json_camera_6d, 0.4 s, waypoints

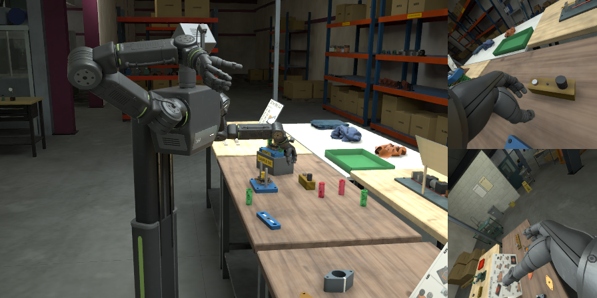R 25 -201 1163, 94 29 -19, -32 50 -81, 81, tips 13 -10 103, 18 89 104, 3 90 105, -11 90 102, -24 88 86. L 345 67 2254, 10 98 15, -59 18 -78, 35, tips 13 -16 104, 20 -63 106, 5 -63 105, -8 -34 55, -18 -32 50. Base. Camera 714, 0 -97 -23
{"right": {"position": [0.025, -0.201, 1.163], "rotation": [0.137, -0.819, -0.558, -0.316, 0.498, -0.808], "gripper": 0.081, "thumb": [0.013, -0.010, 0.103], "index": [0.018, 0.089, 0.104], "middle": [0.003, 0.090, 0.105], "ring": [-0.011, 0.090, 0.102], "little": [-0.024, 0.088, 0.086]}, "left": {"position": [0.345, 0.067, 2.254], "rotation": [0.800, 0.012, -0.600, -0.592, 0.182, -0.785], "gripper": 0.035, "thumb": [0.013, -0.016, 0.104], "index": [0.020, -0.063, 0.106], "middle": [0.005, -0.063, 0.105], "ring": [-0.008, -0.034, 0.055], "little": [-0.018, -0.032, 0.050]}, "base": [0.000, 0.000, 0.000]}

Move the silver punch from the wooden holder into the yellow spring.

{"right": {"position": [0.026, -0.201, 1.163], "rotation": [0.137, -0.819, -0.558, -0.317, 0.497, -0.808], "gripper": 0.081, "thumb": [0.013, -0.010, 0.103], "index": [0.018, 0.089, 0.104], "middle": [0.003, 0.090, 0.105], "ring": [-0.011, 0.090, 0.102], "little": [-0.024, 0.088, 0.086]}, "left": {"position": [0.426, 0.103, 2.316], "rotation": [0.677, 0.173, -0.716, -0.736, 0.154, -0.659], "gripper": 0.035, "thumb": [0.013, -0.016, 0.105], "index": [0.020, -0.063, 0.106], "middle": [0.005, -0.062, 0.105], "ring": [-0.008, -0.034, 0.056], "little": [-0.018, -0.032, 0.050]}, "base": [0.000, 0.000, 0.000]}
